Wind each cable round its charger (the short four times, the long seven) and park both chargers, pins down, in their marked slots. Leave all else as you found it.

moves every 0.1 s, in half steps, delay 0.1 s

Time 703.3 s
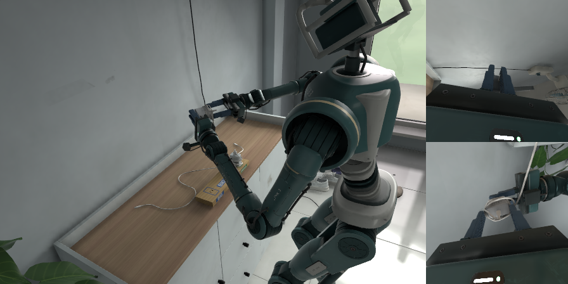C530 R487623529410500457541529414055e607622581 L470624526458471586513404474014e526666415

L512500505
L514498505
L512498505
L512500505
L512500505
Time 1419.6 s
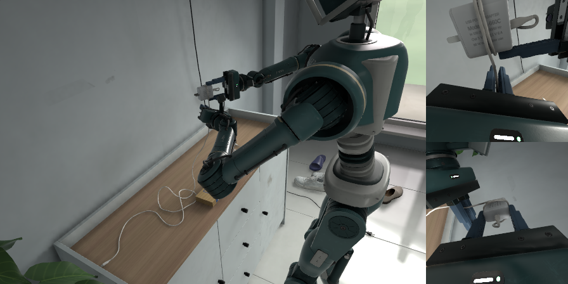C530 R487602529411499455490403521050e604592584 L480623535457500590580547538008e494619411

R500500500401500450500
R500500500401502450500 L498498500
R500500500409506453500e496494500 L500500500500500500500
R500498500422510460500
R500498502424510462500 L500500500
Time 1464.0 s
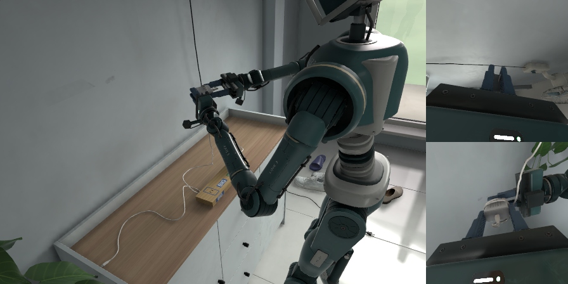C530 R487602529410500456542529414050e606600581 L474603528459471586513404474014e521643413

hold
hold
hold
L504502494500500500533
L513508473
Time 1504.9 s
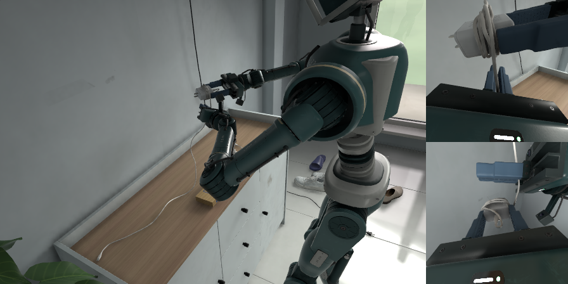C530 R487602529410500457542529414050e606601581 L481623535457500590583541539007e495621411

L502500500500500498523
hold
L500498500500500500500
hold
hold
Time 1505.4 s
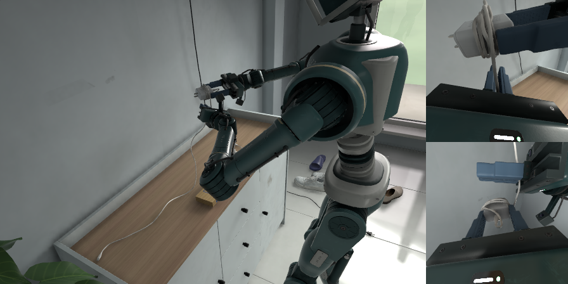C530 R487602529410500457542529414050e606601581 L481623535457500590583540539015e495621411

hold
hold
hold
L504500494502500498514
L512498471505500488500
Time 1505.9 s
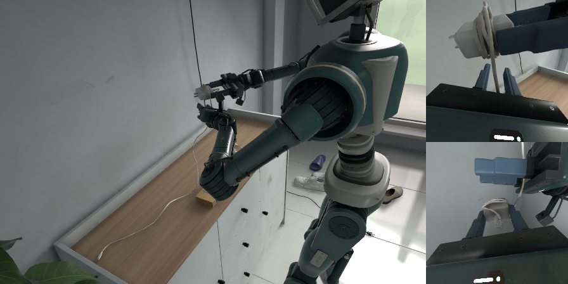C530 R487602529410500457542529414050e606601581 L481623535457500590583540539030e495621411

L525498444511500475500
L537496418518500465500
L539492408523502455500
L531486416535506438500
L518480437544510425500
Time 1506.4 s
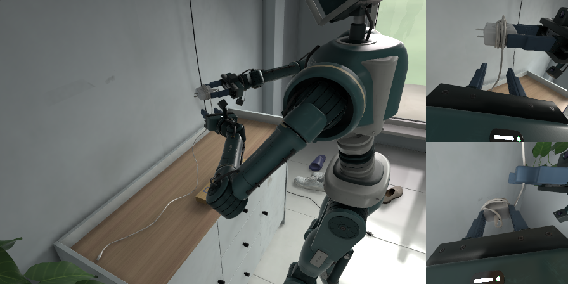C530 R487602529410500456542529414050e606601581 L489622517458500591591506542044e503625390

L500478464551514419500
L485474487555516419500
L478476495555516417500
L478474495555514419500
L478474493555514419500
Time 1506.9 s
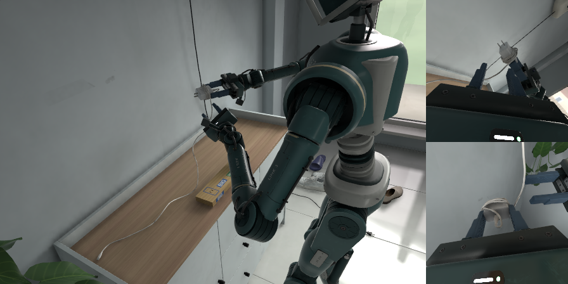C530 R487602529410500457542529414050e606601581 L488616510464486592571432517044e518635386

L474476497552514423500
L471476512544512435500
L471476526531508454500
L478480533515504477500
L484486531
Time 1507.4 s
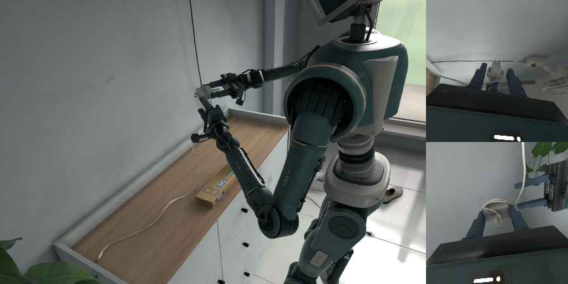C530 R487602529410500457542529414050e606601581 L481609513460471587515404475044e531646398

L491494517
L498498506500500500500
hold
hold
L495498510500500500483
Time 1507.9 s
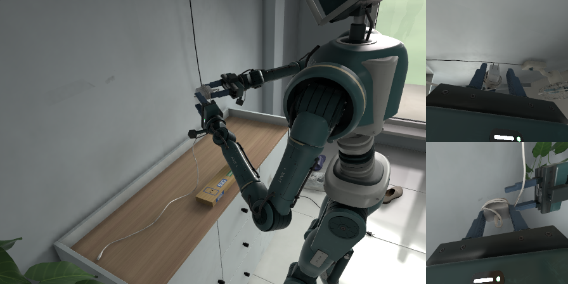C530 R487602529410500457542529414050e606601581 L479607517459471587512404473044e528645403

L487494525
L480488539
L478486543
L484488535
L489494523
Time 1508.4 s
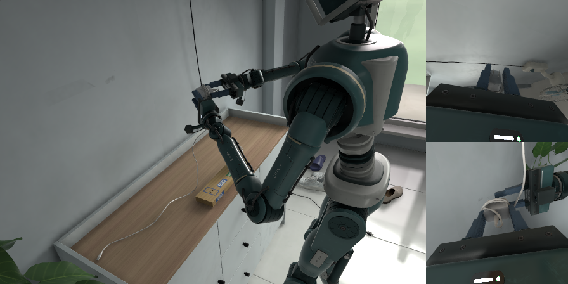C530 R487602529410500457542529414050e606601581 L475605525459470587512404473027e523644412

hold
L498498502
hold
L500500500500500500473
hold
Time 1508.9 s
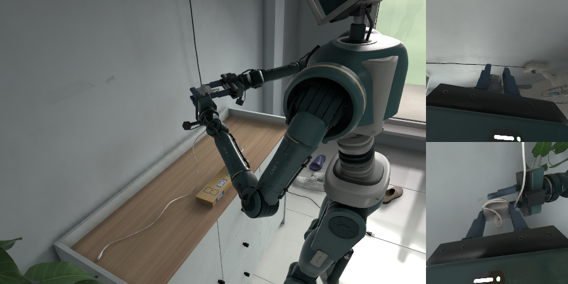C530 R487602529410500457542529414050e606601581 L473604527459471587512404473027e522643413

hold
hold
hold
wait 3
R500498500500498500514
R500496500500498500528
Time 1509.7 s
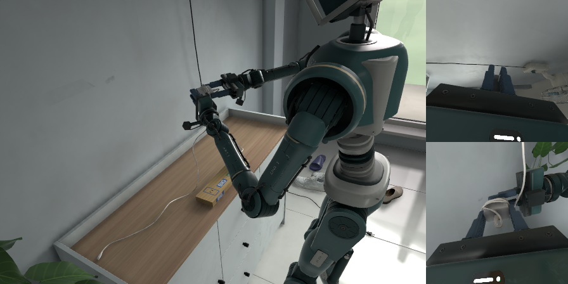C530 R487602529410500457542529414050e606601581 L474604527459470587512404473013e522643413

hold
hold
hold
hold
L492498494
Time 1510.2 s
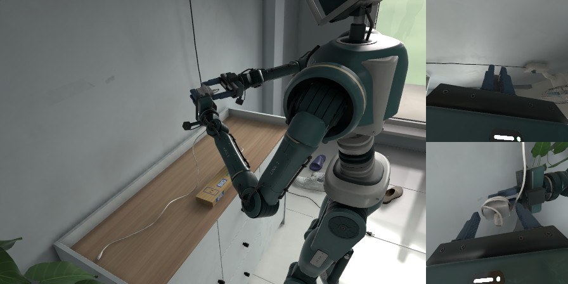C530 R487602529410500456542529414078e606600582 L474604527459471587512404473013e522643413

L481498491
L477498489
R500500500502500502500 L477500489
R500500500512500507500 L477500489
R500500500529500516500 L479498491
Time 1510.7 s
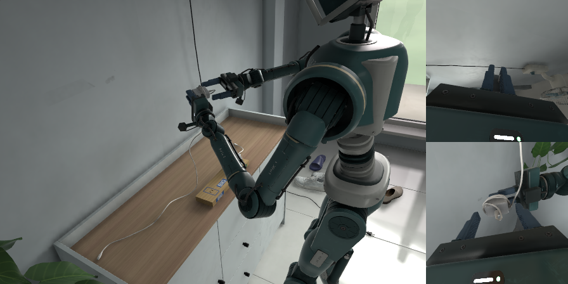C530 R487602529410500456542531415078e606600581 L468604525459471587512404473013e519642411

R500500500554498527500 L490498495
R500500500574498538500 L496500498
R500500500589500545500
R500500498597500551500 L500500500
R500500498599500552500
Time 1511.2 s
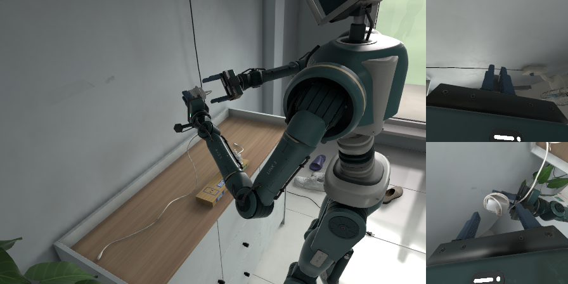C530 R487602529411500455527580446078e606601581 L466604524459471587512404473013e518641410

R500500500601500552500
R500498500601500550500
R500500500601500552500
R502500500601500552500
R502500500601502552500
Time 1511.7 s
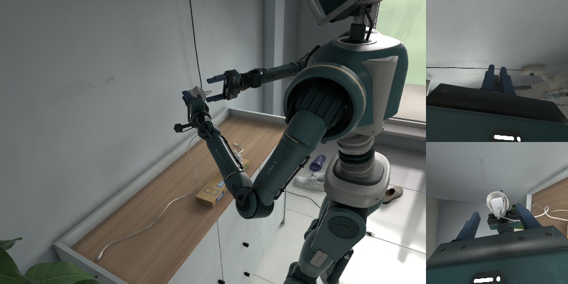C530 R486602529411499455481591537078e606602581 L466604524459471587512404473013e518641410

R500498500601500552500
R500500500599500550500
R500500500601500552500e503524490
R500500500601500552500
R498500500601500552500
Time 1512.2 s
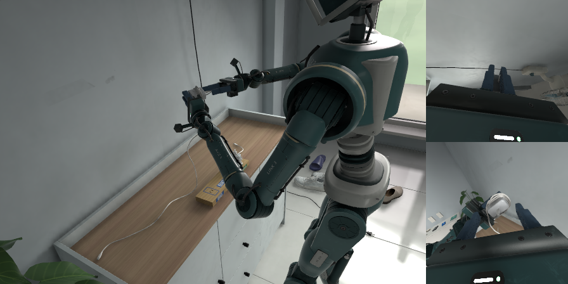C530 R487602529411499455455506589078e606605580 L466604524459471587512404473013e518641410

R500500500601502550500
R500500500601504550500e502506496
R500498500603506548500e502516492
R500502500605506546500
R500500502605506544500
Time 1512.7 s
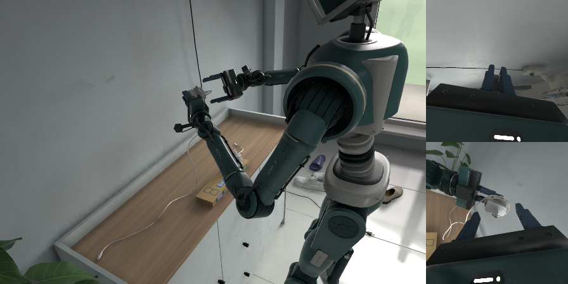C530 R487602529410500457477415548078e607610577 L466604524459471587512404473013e518641410

R500498502605504546500
R500500500605500546500
R500500500603494548500
R500500500601492548500
R500502500603492550500
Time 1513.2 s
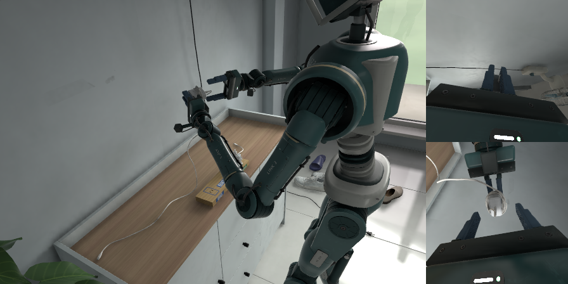C530 R487602529408501460519413455078e606606579 L466604524459471587513404473013e518641410

R502502498601492550484
R502500500601494550500
R500500500597500549500
R500498500578502540500
R500500500554502527500
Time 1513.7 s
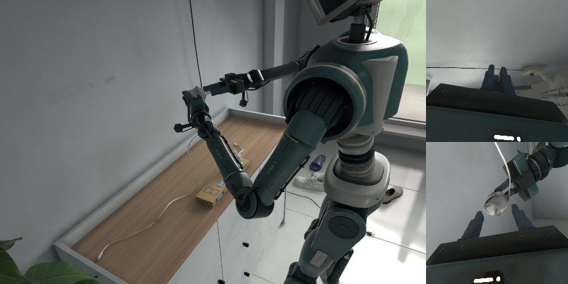C530 R487602529410499456544509411062e606601581 L466604524459471587512404473013e518641410

R500500500529502512500
R500500500508500504500
hold
hold
R500502500500500498494
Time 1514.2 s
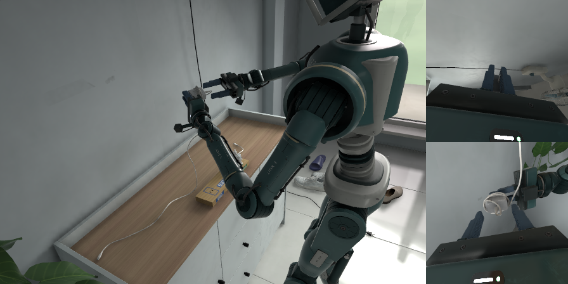C530 R487602529410500456542530414062e606601581 L466604524459471587512404473013e518641410

L504498502
L508496504
R500500500 L512496503
L512496503
L510496503
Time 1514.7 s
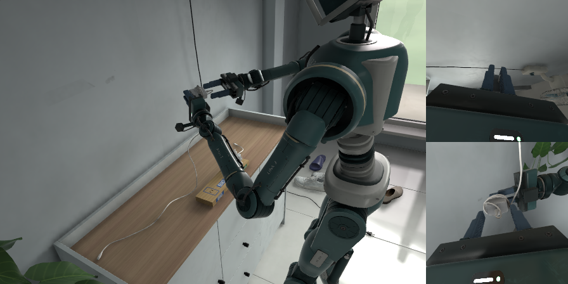C530 R487602529410500456542529414056e606600581 L468604524459471587512404473013e518641410

L510498505
L510498505
L510498505
L510500505
L510500505
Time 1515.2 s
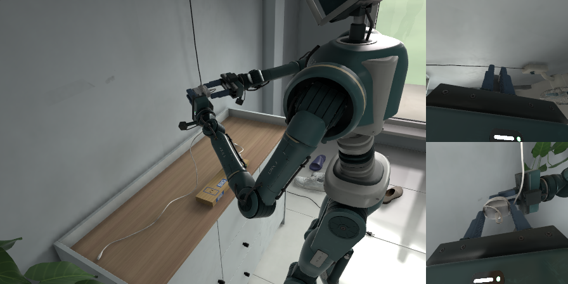C530 R487602529410500456542529414056e606600581 L471603526459471587512404473013e520642411

L510500503
L510500503
L508500504
hold
hold
